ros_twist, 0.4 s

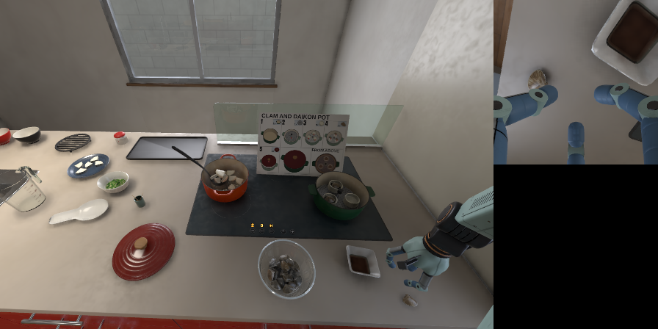R 309 -247 83, 0 1 -100, 99 -14 0, 43, tips 0 -29 147, 26 15 146, -25 15 146. Base. Camera 53 212 719, 75 2 -66, 3 -100 0

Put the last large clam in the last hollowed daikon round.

twist: {linear: {x: -0.115, y: -0.051, z: -0.047}, angular: {x: -0.01, y: -0.01, z: -0.12}}
gripper: {position: 0.042}
thumb: {thumb_x: 0.000, thumb_y: 0.000, thumb_z: 0.000}
index: {index_x: 0.000, index_y: 0.000, index_z: 0.000}
middle: {middle_x: 0.000, middle_y: 0.000, middle_z: 0.000}
cmd_vel: {linear: {x: 0.000, y: 0.000}, angular: {z: 0.000}}
